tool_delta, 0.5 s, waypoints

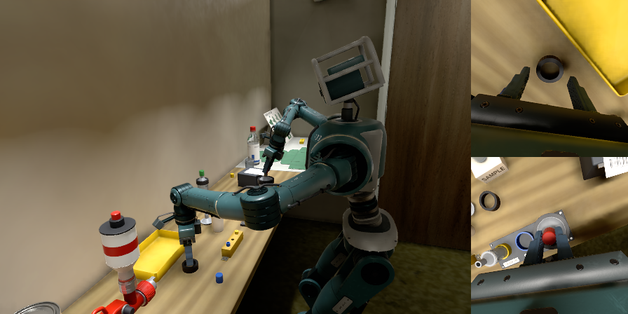R 123 435 1289, -32 92 21, 55 0 83, 21. L -175 555 821, 0 100 0, -20 0 98, 66. Base. Camera 606, -1 28 96, 100 5 0

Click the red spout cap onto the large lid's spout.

R502500506499483500489 L500500500 B500500500
